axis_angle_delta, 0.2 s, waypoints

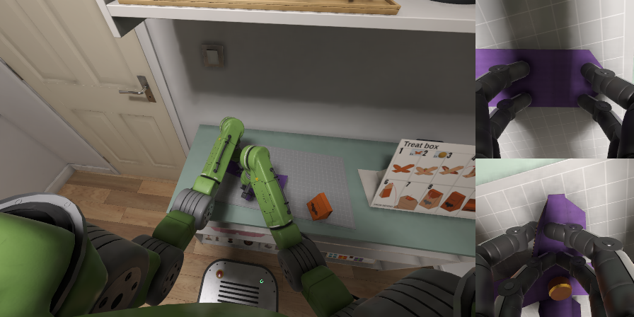R 444 -2 834, 7 -2 -100, 28 96 0, 2, tips 19 -20 146, 18 -3 142, -18 6 147, -18 -5 147. L 562 99 821, 1 0 -100, 31 95 0, 49, tips 18 33 147, 18 -33 147, -18 -33 147, -18 33 147. Base. Camera 104 10 1523, 58 9 -81, 15 -99 0

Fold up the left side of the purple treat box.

right position: -0.1 0.1 -0.1; rotation: -0.26 -0.96 -0.12 3.4; gripper: 0.0; thumb: 0.0 2.3 -1.1; index: 0.0 -2.3 -1.7; middle: 0.0 -3.8 -2.8; ring: 0.0 3.7 -2.8
left position: -0.1 0.1 -0.4; rotation: 0.21 0.70 0.69 0.3; gripper: 5.0; thumb: 0.0 0.0 0.0; index: 0.0 -0.1 0.1; middle: 0.0 0.0 0.0; ring: 0.0 -0.1 0.0
base: 0.0 0.1 0.0
